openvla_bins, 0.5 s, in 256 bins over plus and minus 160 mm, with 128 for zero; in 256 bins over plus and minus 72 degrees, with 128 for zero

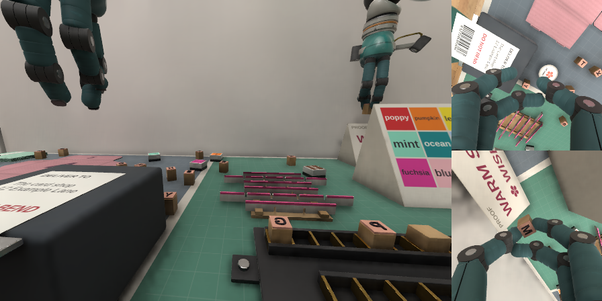R 347 -117 404, -1 98 19, -50 16 -85, 0, tips 0 -14 145, 12 14 147, -12 -12 127. L -147 -61 169, -2 99 16, -38 -15 91, 7, tips 0 21 145, 12 -20 146, -12 13 126. Base. Camera 125, 0 -98 -19

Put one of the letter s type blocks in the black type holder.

128 128 128 128 128 128 0 128 128 128 128 128 128 128 128 128 128 128 128 128 128 128 15 128 128 128 128 128 128 128 128 128 132 192 128
